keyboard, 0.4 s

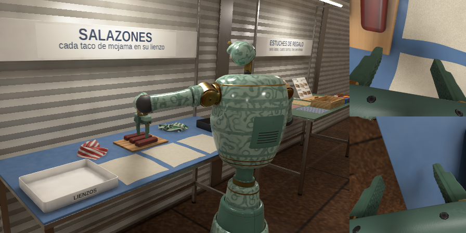R 495 543 1947, 1 100 0, -70 1 72, 72. L -182 526 1680, 0 100 0, 70 0 -71, 72. Base. Camera 643, 1 24 97, 100 -2 0

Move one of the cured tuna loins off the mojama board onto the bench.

B 26 26 0.0
